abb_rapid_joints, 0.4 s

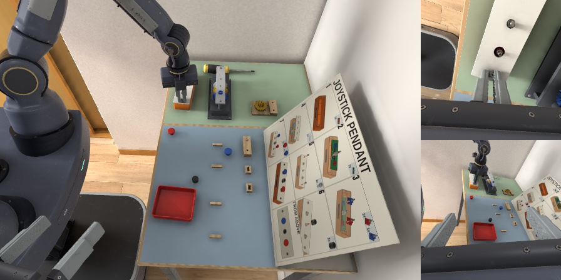R joints 35 -6 1 125 53 80 27, 330 -192 1121, 32 89 -32, 90 -18 40, 110. L joints 27 32 11 106 142 -43 111, 429 339 853, 0 0 -100, 98 19 0, 7. Torso joints 514. Base. Camera 543 -302 1524, -1 57 -82, 100 4 1
T_ROB_R: MoveAbsJ [34.8,-5.7,0.5,124.8,52.6,80.5,26.9], vmax, fine, tool0;
T_ROB_R: g_MoveTo 110.0;
T_ROB_L: MoveAbsJ [27.1,32.1,10.7,105.7,142.1,-42.5,111.2], vmax, fine, tool0;
T_ROB_L: g_MoveTo 7.2;
Set_torso [514.4];
Set_base [0.0,0.0,0.0];

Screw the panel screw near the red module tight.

T_ROB_R: MoveAbsJ [34.8,-5.7,0.6,124.8,52.6,80.4,26.9], vmax, fine, tool0;
T_ROB_L: MoveAbsJ [35.5,33.7,21.7,105.4,134.7,-46.0,64.4], vmax, fine, tool0;
T_ROB_L: g_MoveTo 0.0;
Set_base [0.1,0.0,0.0];
